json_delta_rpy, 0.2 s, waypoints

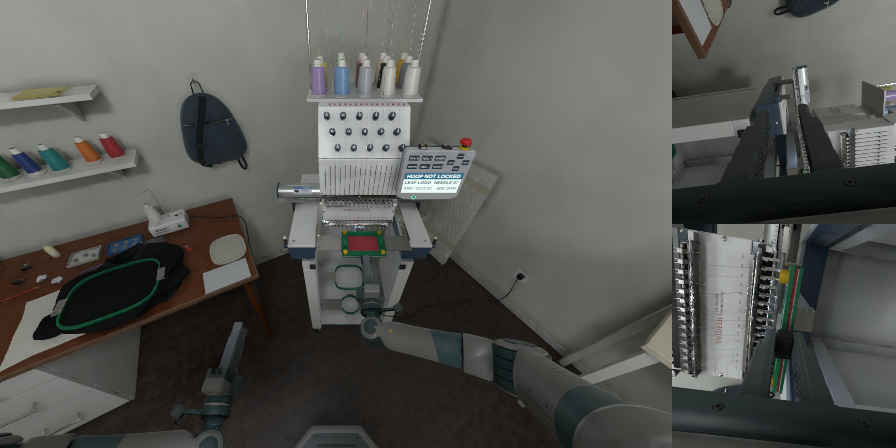R 669 -111 178, 100 0 0, 0 0 -100, 19. L 421 289 164, 100 0 0, 0 1 100, 35. Base. Head 0 43. Camera 133 1 869, 73 0 -68, 0 -100 0

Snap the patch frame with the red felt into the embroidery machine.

{"right": {"position": {"x": 32.9, "y": -0.7, "z": -0.2}, "rotation": {"roll": 0.1, "pitch": -0.5, "yaw": 0.2}, "grip": 0.00}, "left": {"position": {"x": 1.0, "y": -0.1, "z": -0.4}, "rotation": {"roll": -0.1, "pitch": 0.3, "yaw": 0.4}}, "base": {"forward": 0.3, "left": -0.6, "turn_left": 0.0}}
